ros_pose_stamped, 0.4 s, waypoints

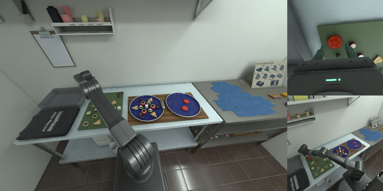R 724 403 56, -1 0 -100, 0 -100 0, 65. Base. Head -7 42. Camera -84 -7 718, 74 -9 -67, -12 -99 0
pose: {position: {x: 0.7237, y: 0.4034, z: 0.0560}, orientation: {x: 1.000, y: -0.001, z: -0.003, w: 0.002}}
gripper: {position: 0.0651}
base: {forward: 0.0000, left: 0.0000, turn_left: 0.000}
head: {pan: -0.120, tilt: 0.733}

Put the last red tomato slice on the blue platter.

pose: {position: {x: 0.7249, y: 0.4062, z: 0.0396}, orientation: {x: 1.000, y: 0.000, z: 0.000, w: -0.001}}
head: {pan: -0.118, tilt: 0.733}
